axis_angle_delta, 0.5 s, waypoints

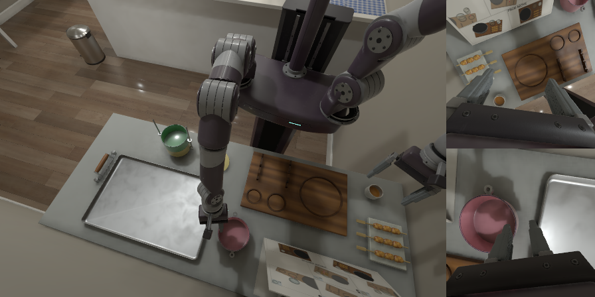R 556 -55 86, 29 16 -94, 47 -89 -1, 32. L 277 368 322, 29 -15 -95, -41 -91 2, 94. Base. Camera 636 23 890, -43 -21 -88, -42 91 -1

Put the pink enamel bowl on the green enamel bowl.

right position: 1.5 1.8 -5.0; rotation: -0.17 -0.39 0.91 0.6
left position: 0.1 0.1 0.0
base: 0.0 0.0 0.0
